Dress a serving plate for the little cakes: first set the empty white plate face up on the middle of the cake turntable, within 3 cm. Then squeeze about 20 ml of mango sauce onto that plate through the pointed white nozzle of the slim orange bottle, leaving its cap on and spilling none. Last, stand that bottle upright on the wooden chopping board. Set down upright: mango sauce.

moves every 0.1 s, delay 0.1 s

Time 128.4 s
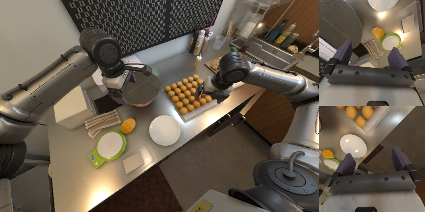C560 R556607321495600506599505486094e636579302 L469588314509599506481507402094e415559249 E468559

hold
R500498500 L500498500
R500493500e500493500 L500493500e500493500
R500486500e500486500 L500487500e500486500
R500480501e500481500 L500480500e500481500
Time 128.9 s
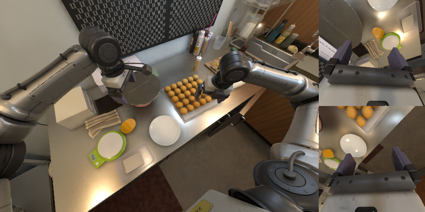C560 R556605321495600506599505486094e636579302 L469586314509599506481507402094e415559249 E468559

R500476500e499480501 L500476500e501478500
R500477500e499482501 L500477500e501479500
R500481500e499483500 L500481500e500482500
R500481500e500481500 L500480500e500480500
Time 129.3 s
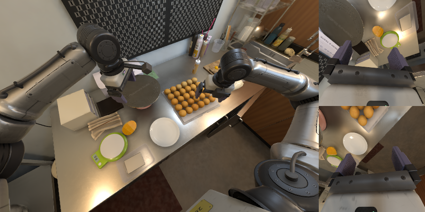C559 R555600322496600507599505484094e635575301 L468581316509599506479507403094e413554252 E468559

R500481500e500480500 L500481500e500480500
R500482500e500481500 L500482500e500482500
R500483499e500482500 L500483500e500483500
R500483500e500483500 L500483500e500483500
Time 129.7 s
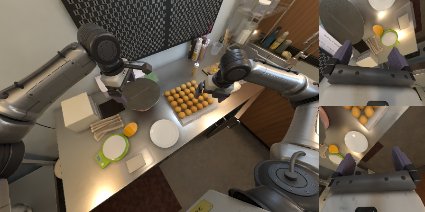C559 R556601323496600506599505484094e635575302 L468582317509599506479507403094e413554253 E468559

R500483500e500483500 L500484500e500483500
R500484500e500483500 L500484500e500484500
R500485500e500484500 L500484500e500484500
R500485500e500484500 L500484500e500484500
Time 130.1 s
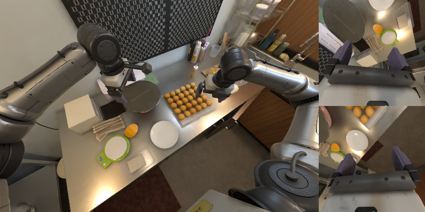C558 R553599327495600506599505487094e633574308 L465580319509599506481507402094e412553253 E468559

R500484500e500484500 L500484500e500484500
R500484500e500484500 L500485500e500485500
R500485500e500485500 L500485500e500485500
R500487500e500485500 L500487500e499485500
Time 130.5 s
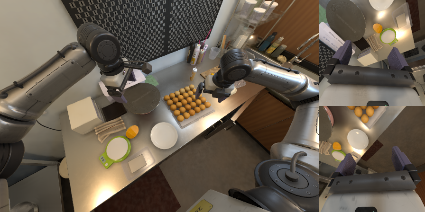C559 R556597328496600506599505484094e635571307 L468578323509599506479507403094e413550258 E468559

R500492500e501485498 L500492500e499489500
hold
hold
hold
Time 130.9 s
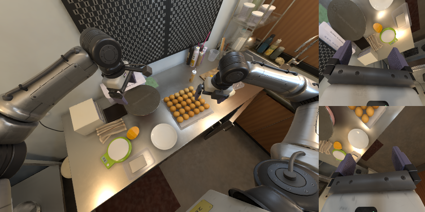C559 R556605322496600506599505484094e635577301 L468586317509599506479507403094e413557253 E468559

hold
hold
L500499500 B500498502
B500491507
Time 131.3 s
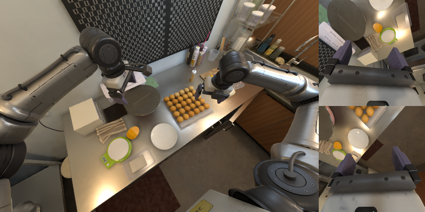C559 R556605322496600506599505484094e635577301 L468586317509599506479507403094e413557253 E468559

B500481515
B500471523
B499461530
B498453537
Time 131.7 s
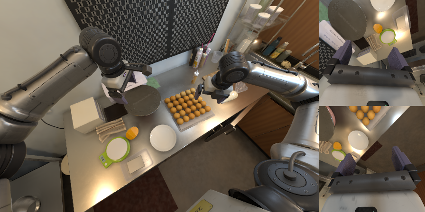C559 R557601323496600506599505485094e637573300 L470582317509599506479507402094e414553253 E468559

B497446543
B495440547
B492435551
B488433553
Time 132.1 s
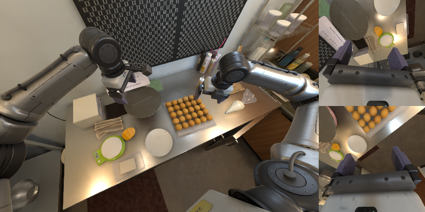C559 R555603326495600506599505486094e634575303 L468584319509599506481507402094e412555254 E468559

B486432554
B484433553
B482436552
B480441549
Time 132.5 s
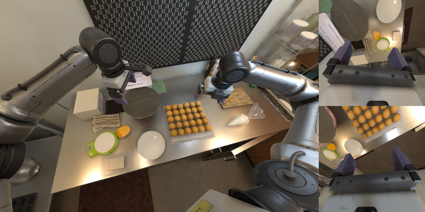C559 R556608326495600506599505487094e635580303 L469588318509599506481508402094e413560253 E468559

B480447545
B481454540
B482462534
B485470527
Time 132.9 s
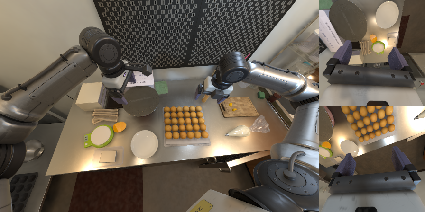C559 R557602323496600506599505486094e637574303 L469583315509599506481508402094e415554250 E468559

B489478519
B493487511
hold
hold
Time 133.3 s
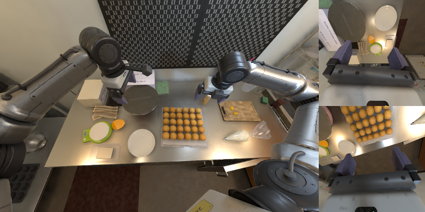C559 R557605321496600506599505484094e636577300 L469586316509599506479507403094e414557252 E468559

hold
hold
hold
hold
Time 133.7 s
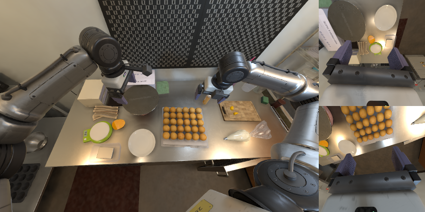C559 R557605321496600506599505484094e637577300 L469586316509599506479507403094e414557252 E468559

hold
E488501
E463503
E436505
E423506
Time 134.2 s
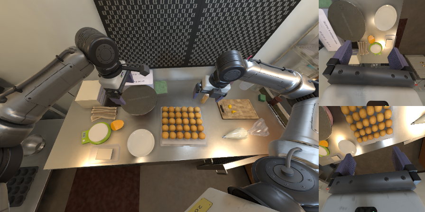C559 R555605323495600506599505486094e635577303 L467586315509599506481507402094e414557250 E465559

E434505
hold
hold
hold
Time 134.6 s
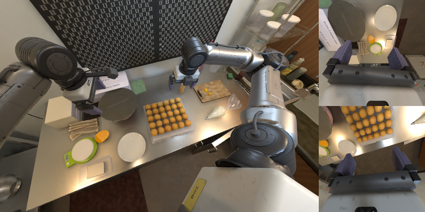C560 R525602336494600505599505515094e607574340 L443583304507599508509507401094e410554227 E449561

hold
hold
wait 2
R502504503502499501500 L500505497501500500500
R505508507504499501500 L500513492503501500491
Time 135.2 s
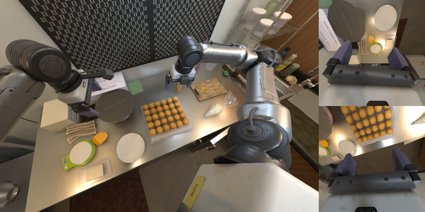C560 R521602337494600505598505518094e603574344 L440583302506599508513507401094e410554223 E448561

R510516513508498502500 L501525485506502500500
R513523519512497504495 L501534480509502501483
R517528523515496506500 L501542475511503501500
R519531525516496506493 L501546473512503501480
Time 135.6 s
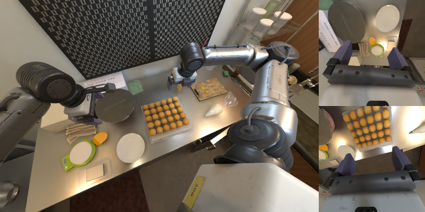C560 R525610344489598518597507523094e614561337 L441595295506598519510518402085e402565212 E448561

R519532527517496506500 L501547472512503501500
R519532527517496506496 L502546472512503501490e487533460
R519531527517495506500 L502546472512503501500e490531459
R519531527517495506500 L501546472512503500493
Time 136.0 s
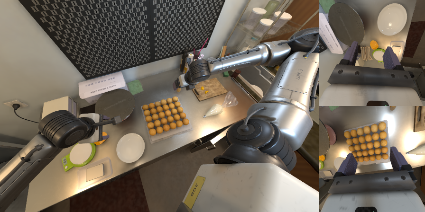C560 R533622354480591538595509530086e618552332 L441612285505594534506534406062e397576199 E448561

R519531527517496506500 L501546472512503500500
R519531526517496506495 L502546472512503501492
R519531526517496506500 L502546472512503501500
R519531526518496506500 L501546471512503501492e507530453
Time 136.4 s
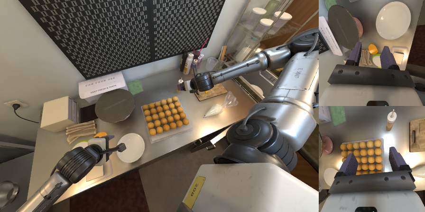C560 R541636365470577557592508538081e620551331 L442632273507586550501550414046e396591180 E448561

R518531526518496506500 L501546471512503501500
R518531525517495506496 L501546472512504501493
R517531526517495506500 L502546473512503501500
R516532526516496506500 L501545475511503501495
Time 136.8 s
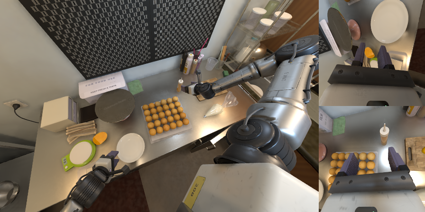C560 R549649376460557571589505546077e619560333 L442652261509576565496565424031e400605160 E448561

R513534524515496505500 L501544477510502501500e520522466
R509535523513497504496 L501544481509502501497e520521473
R504535521509498503500 L501544487507502501500e520523483
R499535519506499502500 L501543494505501501500e519525492
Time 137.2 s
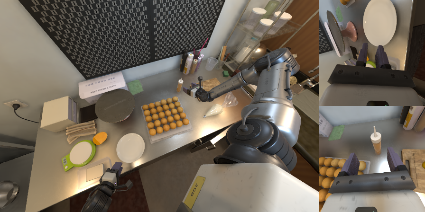C560 R555664387451537579585501552073e613574337 L443671251510565575493576435023e408615144 E448561

R494534517 L502541502503501500500e517524502
R492531515501500500497 L501537507e514522509
R493523511 L500528507e510516509
R496515506 L500517505e506511506
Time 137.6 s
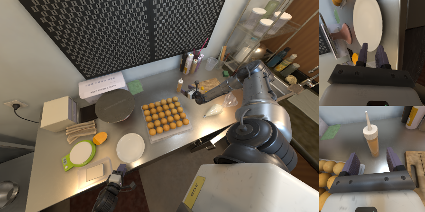C560 R553680395449532580585500553070e604591340 L444690251512561578491579439023e417627145 E448561

R499507502 L500508502e503505503
R499503501 L500504501e501502502
Le500500501
hold
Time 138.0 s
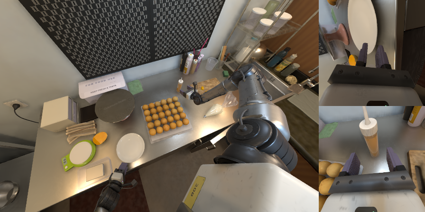C560 R552682396450532580585500553070e603593340 L444694252511562578492579439023e417628146 E448561

R500500500
hold
L500501500
L501503503
L502507506
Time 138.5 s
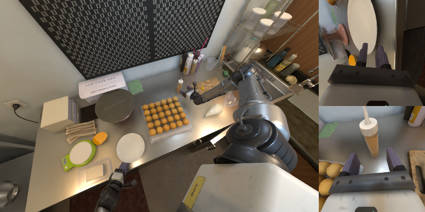C560 R552683396450532580585500553070e603593340 L444694252511562578492579439023e418628147 E448561

L502511510
L502513512
L502511513
L502508512
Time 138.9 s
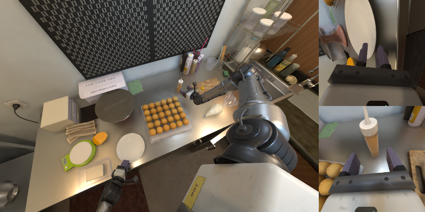C560 R552683396450532580585500553070e603593340 L445699257512562578492579439023e420632152 E448561

L501504510
L501501509
hold
hold
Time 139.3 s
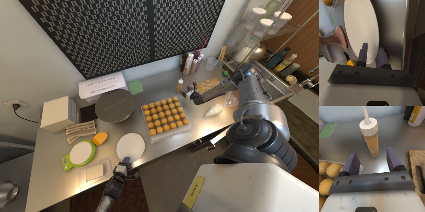C560 R552683396450532580585500553070e603593340 L446700261511562578492579439023e420633155 E448561

hold
L500500500500500500477
hold
hold
hold
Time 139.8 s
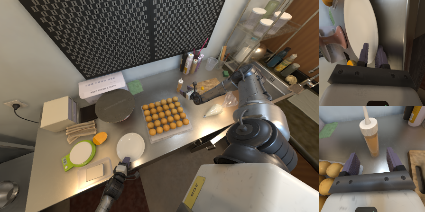C560 R552683396450532580585500553070e603593340 L446700260511562578492579439011e420633155 E448561

hold
hold
hold
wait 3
L500493501502500500500
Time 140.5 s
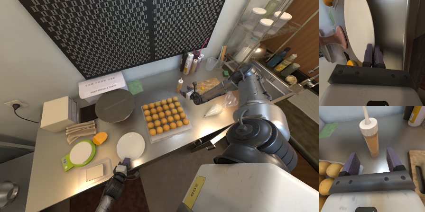C560 R552683396450532580585500553070e603593340 L446700261511561578492579439005e420634155 E448561

L500484501504499500500e498496494
L500470502506499500500e496493490
R500500500 L498458502506498499500
L497448505507497499500
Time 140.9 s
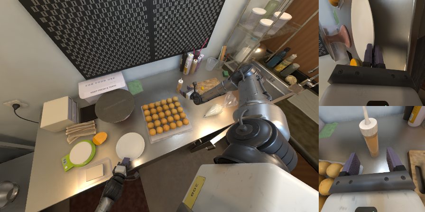C560 R552683396450532580585500553070e603593340 L446694261510558581492581442005e419632153 E448561

L497443505506496500500
L497441508506496500500e491488494
L495443512506495499500e490488501
L491449522505494499500
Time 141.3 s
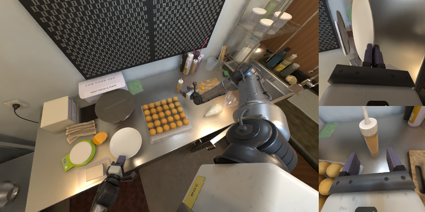C560 R552683396450532580585500553070e603593340 L445671263506553585496585448005e416627149 E448561

L487457533505494500500
L484471544504494500500
L482484551503494500500e497504545
L481495554502495500500e499504548
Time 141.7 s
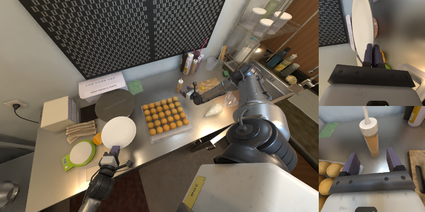C560 R552683396450532580585500553070e603593340 L438653279497548587502588452005e412626164 E448561

L481501553502495500500e503504548
L481505553501495500500e507504548
L481505553501495501500e509502548
L480504554502495501500e511500548
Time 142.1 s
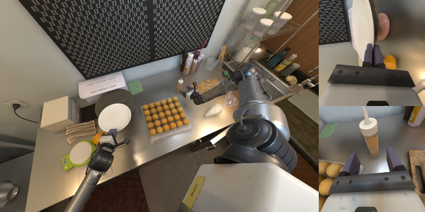C560 R552682396450532580585500553070e603593340 L431653302491548587506588452005e414626185 E448561

L480504553502494500500e513498548
L481504550501495500500
L484504544501496501500
L488503532501497501500
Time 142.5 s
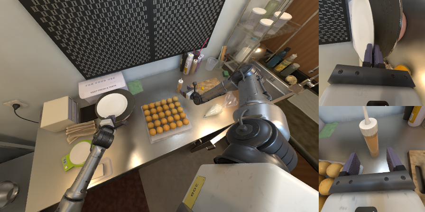C560 R552683396450532580585500553070e603593340 L423655321485548586509588453005e418624201 E448561

L492502519501498500500
L496501508501499500500
L498500502
hold
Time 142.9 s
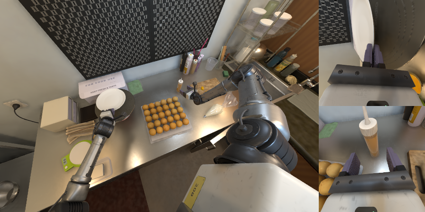C560 R552683396450532580585500553070e603593340 L420656331482548586510588453005e422623211 E448561

L500499500502500501500
hold
hold
L501505501
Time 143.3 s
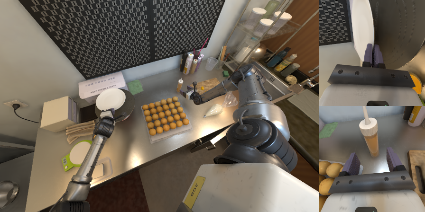C560 R552683396450532580585500553070e603593340 L420656331482547586510588454005e422623210 E448561

L502512501
L503516500e506507501
L502515500
L500512500
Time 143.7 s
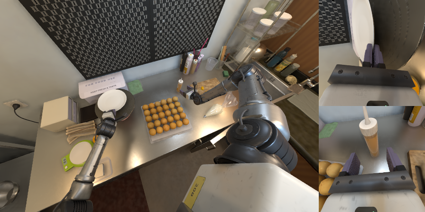C560 R552683396450532580585500553070e603593340 L421660331482547586510588454005e424625211 E448561

L500509500501500500512
L500505500
hold
L500498501501500500500
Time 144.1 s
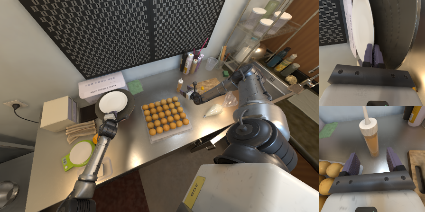C560 R552682396450532580585500553070e603593340 L421665331482548586510588454005e425627211 E448561

hold
hold
hold
hold
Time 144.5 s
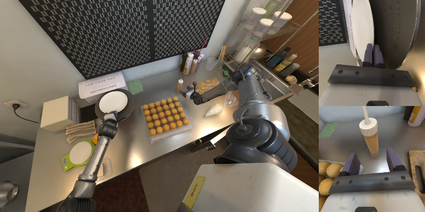C560 R552682396450532580585500553070e603593340 L421665331482548586510588453005e425626211 E448561

hold
hold
hold
hold
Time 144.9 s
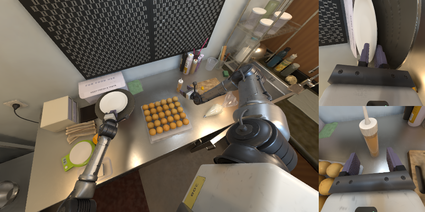C560 R552682396450532580585500553070e603593340 L421664331482547586510588454017e426627211 E448561

R498502504 L501499494
R495505509500500500495 L502498488
R491508515 L504496479
R488510519500500500490 L505496473500500500503
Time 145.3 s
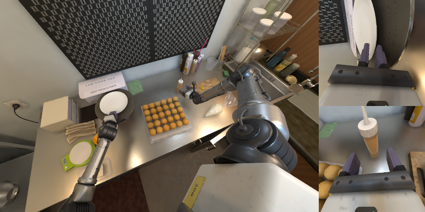C560 R550684400450532580585500553065e601596341 L422663326482547586510588454017e424629206 E448561

R488510520 L506498471500501500500
R489509519500500500495 L507501470500502500507e491504471
R490506518 L507507471500504500500
R490505516500501500497 L507513473500505500500
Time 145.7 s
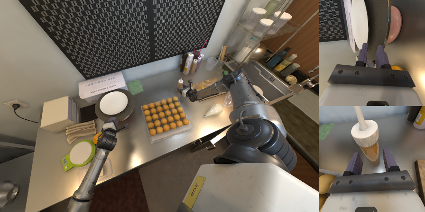C560 R545688408449532580585500553055e595602341 L425664314484547587508588454024e421631193 E448561

R492503513 L506513479500505500500
R494502510 L504509486500504500500
R496501506 L502505493
hold
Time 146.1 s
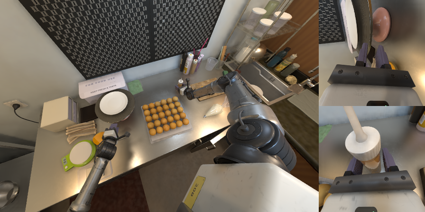C560 R542689412450532580585500553052e592604341 L427668307489547588506588454024e420632187 E448561

R501500500
hold
hold
hold
R500500500500500500497
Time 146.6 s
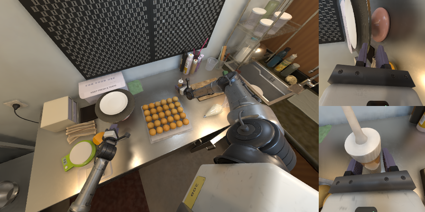C560 R542690412450532581585500553052e591605341 L427668307489547588506588454024e420632187 E448561

hold
hold
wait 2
R500500500500500500497
hold
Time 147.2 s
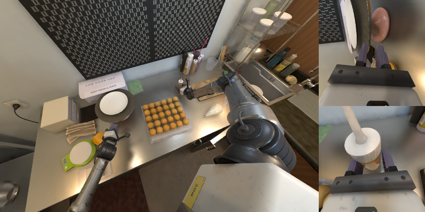C560 R542689412450532581585500553046e591605341 L427668307489547588506588454024e420632187 E448561

R500500500500500500497
hold
R500500500500500500497
hold
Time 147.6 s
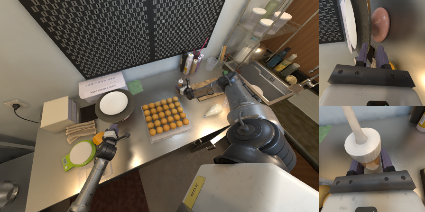C560 R542689412450532581585500553043e591605341 L427668307489547588506588454024e420632187 E448561

R500500500500500500497
hold
R500500500500500500497
hold
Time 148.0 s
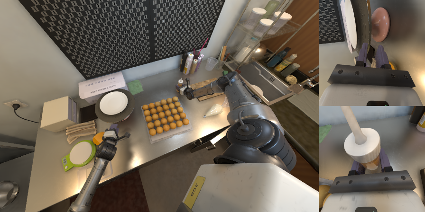C560 R542689412450532581585500553037e591605341 L427668307489547588506588454024e420632187 E448561

hold
R500500500500500500496
R500500500500500500509
hold
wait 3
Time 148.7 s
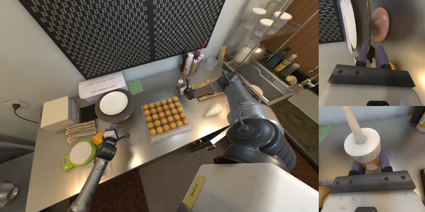C560 R542689412450532581585500553036e591605341 L427668307489547588506588454024e420632187 E448561

hold
R501493499
R501485498
R501472496501498499500
R499461493502496497500
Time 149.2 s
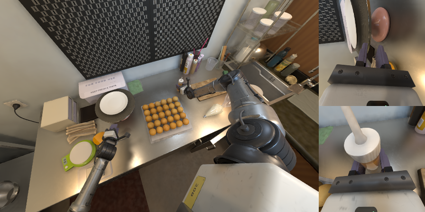C560 R543683411450532580585499553036e595599342 L427668307489547588506588454024e420632187 E448561

R496452490504494495500
R492447488507492493500
R489446485508490491500
R485447485509489490500
